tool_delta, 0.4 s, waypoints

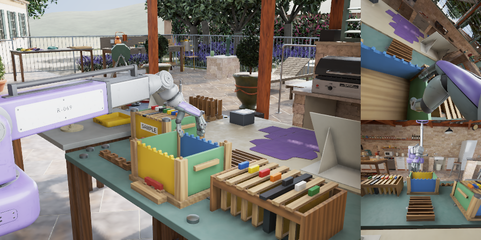R 35 391 1305, 1 100 -1, 96 0 29, 55, tips 15 13 122, 21 83 123, 3 83 123, -13 83 120, -27 84 106. Base. Camera 1398, 0 25 97, 100 0 0

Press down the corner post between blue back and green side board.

R492577501500501532501t500500500i500500500m500500500r500500500l500499500 B500500500
